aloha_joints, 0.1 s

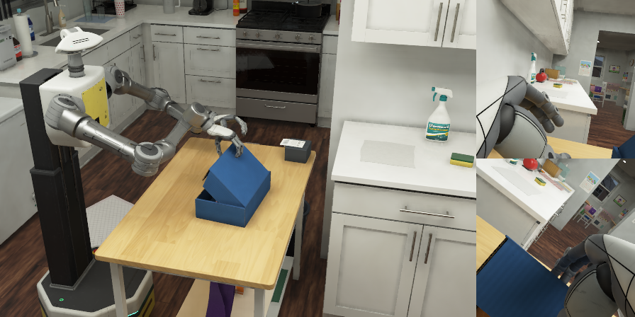R joints 67 23 -67 99 21 -91 84, 699 47 202, 20 -1 -98, 98 -2 20, 65, tips 12 9 134, 25 90 136, 6 89 135, -12 84 132. L joints 16 58 -37 107 -24 -26 129, 680 286 182, 59 -58 -56, -80 -41 -43, 35, tips 14 -25 134, 25 -76 135, 7 -77 135, -12 -77 131. Torso joints 745. Base. Camera 1169 -2017 1245, -18 87 -45, 98 21 0
[0.283, 1.011, -0.641, 1.873, -0.413, -0.454, 2.254, 0.34, 0.014, -0.025, 0.134, 0.025, -0.076, 0.135, 0.007, -0.077, 0.135, -0.012, -0.077, 0.131, 1.162, 0.397, -1.168, 1.735, 0.374, -1.589, 1.458, 0.62, 0.012, 0.009, 0.134, 0.025, 0.090, 0.136, 0.006, 0.089, 0.135, -0.012, 0.084, 0.132, 0.745, 0.000, 0.000, 0.000]

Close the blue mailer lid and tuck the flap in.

[0.284, 1.011, -0.642, 1.872, -0.412, -0.454, 2.254, 0.34, 0.014, -0.025, 0.133, 0.025, -0.076, 0.135, 0.007, -0.077, 0.135, -0.012, -0.077, 0.131, 1.158, 0.399, -1.172, 1.736, 0.367, -1.581, 1.458, 0.48, 0.012, 0.014, 0.134, 0.025, 0.089, 0.136, 0.006, 0.089, 0.135, -0.012, 0.085, 0.131, 0.745, 0.000, 0.000, 0.000]
